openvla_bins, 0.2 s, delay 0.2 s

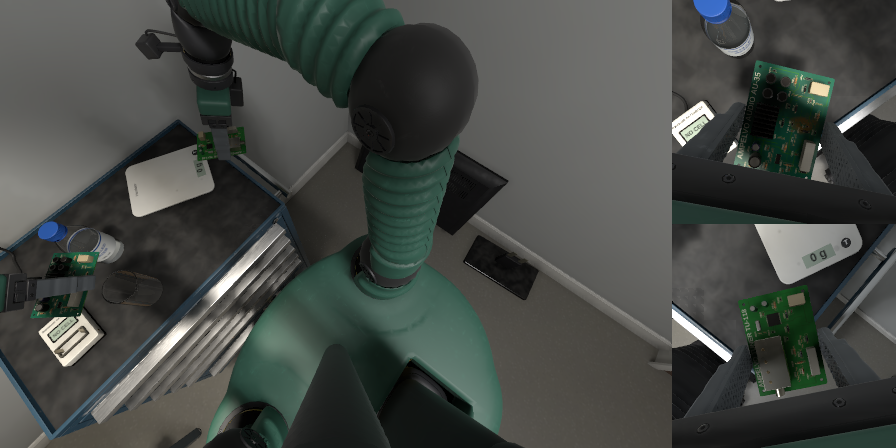R -234 -177 548, -26 40 88, -20 -91 35, 69. L -463 100 441, -1 11 99, 100 -3 2, 79. Base. Head -52 69. Camera 819, 0 -36 -93

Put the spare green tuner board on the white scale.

108 128 130 128 137 152 134 128 128 128 128 128 128 158 128 128 128 128 128
